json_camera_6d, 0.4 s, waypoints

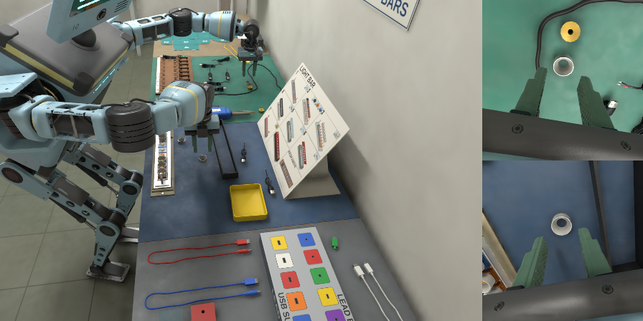R -132 -43 1117, -4 75 66, 99 -7 15, 38. L 37 -417 1555, -5 75 66, -99 6 -15, 38. Base. Camera 770, 4 -75 -66
{"right": {"position": [-0.132, -0.043, 1.117], "rotation": [-0.156, -0.654, 0.740, 0.987, -0.069, 0.146], "gripper": 0.038}, "left": {"position": [0.037, -0.417, 1.555], "rotation": [0.155, 0.656, -0.739, -0.987, 0.065, -0.149], "gripper": 0.038}, "base": [0.000, 0.000, 0.000]}

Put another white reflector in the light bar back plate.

{"right": {"position": [-0.135, -0.012, 1.146], "rotation": [-0.164, -0.654, 0.739, 0.985, -0.075, 0.153], "gripper": 0.038}, "left": {"position": [0.035, -0.383, 1.582], "rotation": [0.163, 0.657, -0.736, -0.985, 0.073, -0.153], "gripper": 0.038}, "base": [0.000, 0.000, 0.000]}
